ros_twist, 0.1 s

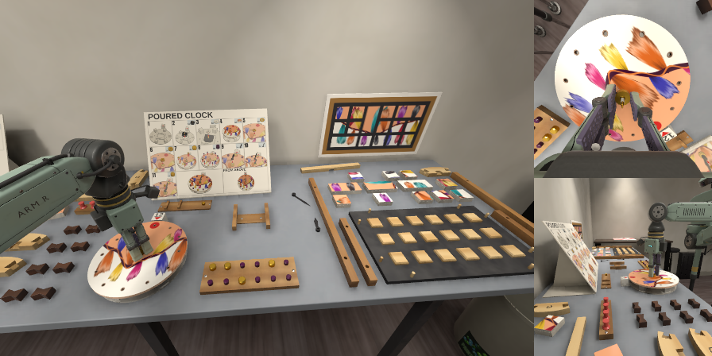R 603 305 926, 0 0 -100, 67 75 0, 23. Base. Camera 245 -2 1363, 83 -2 -55, -2 -100 0

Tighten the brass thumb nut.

twist: {linear: {x: 0.000, y: 0.000, z: 0.000}, angular: {x: 0.00, y: 0.00, z: 0.00}}
gripper: {position: 0.000}
cmd_vel: {linear: {x: 0.000, y: 0.000}, angular: {z: 0.00}}
